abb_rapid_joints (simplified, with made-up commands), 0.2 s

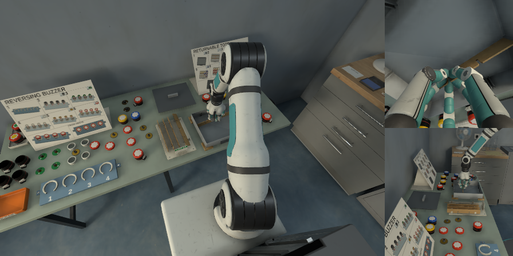R joints 18 51 96 -7 31 -15, 598 -188 847, 3 -7 -100, 100 6 3, 9, tips 0 -12 147, 11 -5 147, 7 10 147, -7 10 147, -11 -5 146. Torso joints 752. Base. Camera 11 162 1687, 55 -19 -82, -33 -95 0
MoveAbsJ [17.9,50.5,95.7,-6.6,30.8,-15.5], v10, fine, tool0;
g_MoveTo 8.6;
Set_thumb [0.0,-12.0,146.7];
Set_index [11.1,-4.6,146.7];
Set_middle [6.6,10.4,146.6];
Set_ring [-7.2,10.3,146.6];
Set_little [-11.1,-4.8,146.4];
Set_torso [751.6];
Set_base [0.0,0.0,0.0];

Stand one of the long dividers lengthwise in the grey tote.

MoveAbsJ [18.1,50.7,95.3,-5.5,31.5,-16.6], v30, fine, tool0;
g_MoveTo 0.0;
Set_thumb [0.0,-11.6,146.5];
Set_index [8.4,-0.7,145.0];
Set_middle [5.6,5.8,144.4];
Set_ring [-4.3,5.4,143.8];
Set_little [-8.0,0.2,144.0];
